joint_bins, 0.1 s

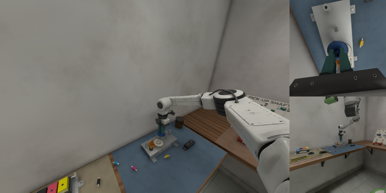R joints 84 90 -113 69 -81 69 95, 702 -429 1018, -1 0 -100, -93 38 1, 14. Torso joints 565. Base. Camera 493 117 1524, 51 -78 -37, -84 -55 0

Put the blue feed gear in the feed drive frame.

126 127 128 125 128 128 127 0 128 128 128 128
